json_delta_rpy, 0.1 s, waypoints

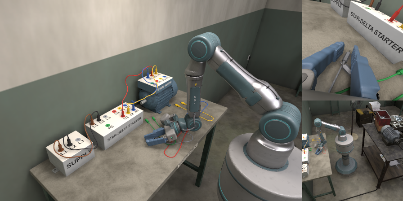R 464 307 20, 44 80 -40, 88 -47 2, 24. Base. Camera -196 765 731, 70 -50 -52, -56 -83 4

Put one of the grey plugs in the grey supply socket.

{"arm": {"position": {"x": -6.7, "y": -9.9, "z": -2.0}}, "base": {"forward": 0.3, "left": 0.0, "turn_left": 0.0}}
